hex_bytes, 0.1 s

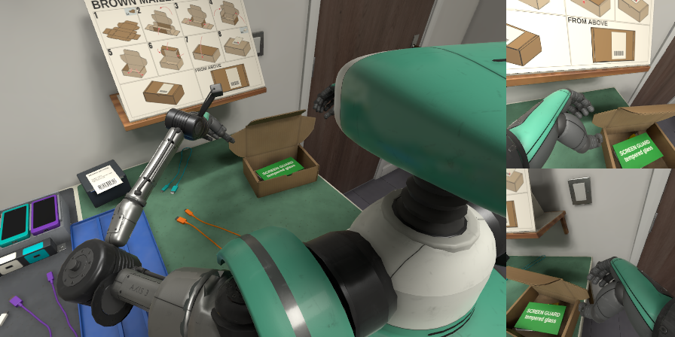R 222 450 838, -62 75 -24, -36 0 93, 45, tips 15 17 124, 21 77 125, 4 77 125, -12 77 121, -27 80 109. L -87 448 696, 58 74 33, 50 0 -87, 45, tips 15 -17 125, 21 -77 125, 4 -77 125, -12 -77 122, -28 -79 109. Base. Camera 1502, -1 64 77, 100 2 0

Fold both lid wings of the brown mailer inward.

80882981F7EE80880286A80080080080080080080080080080080080080080080080F7BB83686D801785887800800800800800800800800800800800800800800800800800800
